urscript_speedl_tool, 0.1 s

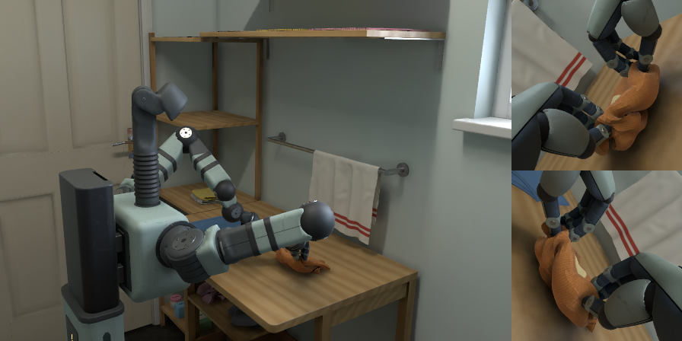R 142 662 1455, 13 95 29, 34 -32 88, 0, tips 13 39 101, 18 52 106, 3 50 106, -11 43 102. L 80 656 1519, 31 95 9, -91 32 -26, 0, tips 14 -39 101, 18 -51 105, 2 -48 104, -10 -45 102. Base. Camera 726, 0 25 97, 100 -1 0

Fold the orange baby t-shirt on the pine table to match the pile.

speedl(in_tool([-0.013, 0.042, -0.070, -0.14, 0.00, 0.09]), a=5) # right
rq_move(255) # right
set_thumb([0.000, 0.000, 0.000]) # right
set_index([0.000, 0.000, 0.000]) # right
set_middle([0.000, 0.000, 0.000]) # right
set_ring([0.000, 0.000, 0.000]) # right
speedl(in_tool([-0.016, -0.057, -0.067, 0.15, 0.00, 0.05]), a=5) # left
rq_move(255) # left
set_thumb([0.000, 0.000, 0.000]) # left
set_index([0.000, 0.000, 0.000]) # left
set_middle([0.000, 0.000, 0.000]) # left
set_ring([0.000, 0.000, 0.000]) # left
set_base([0.000, 0.000, 0.00])
